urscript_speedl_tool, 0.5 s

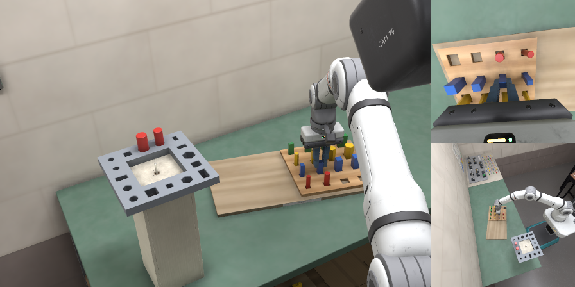R 242 901 1189, 0 100 0, -99 0 -15, 14. Camera 1738, -4 56 83, 100 7 0

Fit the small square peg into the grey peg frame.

speedl(in_tool([0.002, 0.003, -0.079, 0.00, 0.00, 0.00]), a=5)
rq_move(236)
